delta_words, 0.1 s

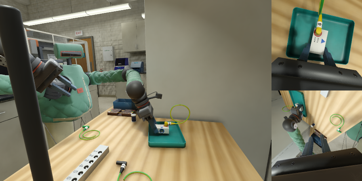R -260 94 517, 54 68 49, -72 68 -15, 24. L 83 309 599, 43 90 -7, -15 0 -99, 39. Camera 340, -1 20 98, 100 4 0

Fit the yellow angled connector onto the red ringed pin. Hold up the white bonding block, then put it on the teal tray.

R right 0 L down 3 near 1 tipaway 0 close 38
